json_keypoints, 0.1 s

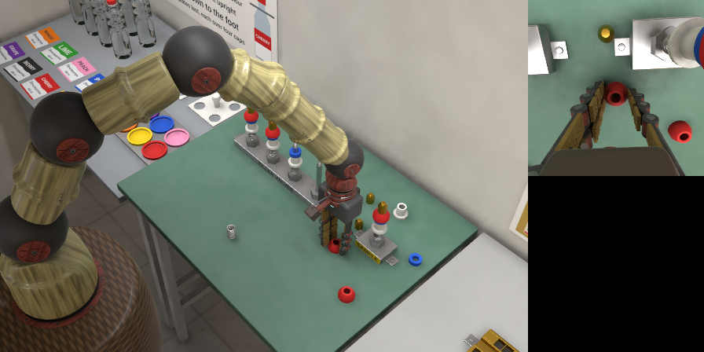R 603 -214 24, 0 0 -100, -1 -100 0, 35. Base. Camera -88 -809 1203, 43 53 -73, 76 -65 -3
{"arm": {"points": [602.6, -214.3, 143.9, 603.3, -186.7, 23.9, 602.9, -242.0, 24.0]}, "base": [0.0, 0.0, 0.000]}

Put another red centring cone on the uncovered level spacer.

{"arm": {"points": [603.8, -213.2, 152.9, 604.3, -203.2, 32.9, 604.1, -223.4, 32.9]}}
